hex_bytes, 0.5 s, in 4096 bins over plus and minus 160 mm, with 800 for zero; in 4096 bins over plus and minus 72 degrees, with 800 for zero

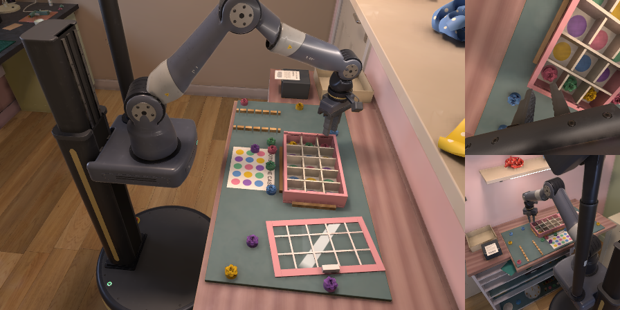R 317 646 862, 0 100 0, -78 0 -63, 28. Base. Camera 734, 0 66 75, 100 0 0

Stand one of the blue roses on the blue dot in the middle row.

67B4398D6800800800BFA800800800
